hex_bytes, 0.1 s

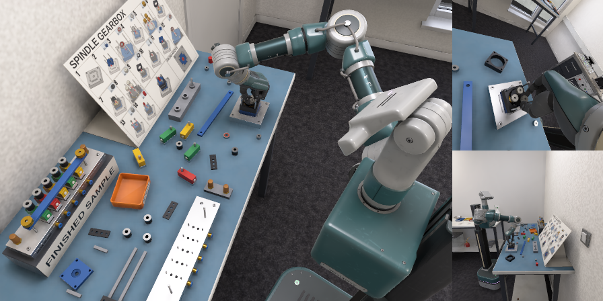R 88 831 857, 0 100 -1, 91 1 42, 4, tips 15 34 124, 16 60 125, 7 44 65, -10 41 57, -22 41 52. Base. Camera 915, 0 79 61, 100 0 0

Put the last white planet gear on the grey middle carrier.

8007FF804800800800FFF800800800800800800800800800800800800800800800800800800
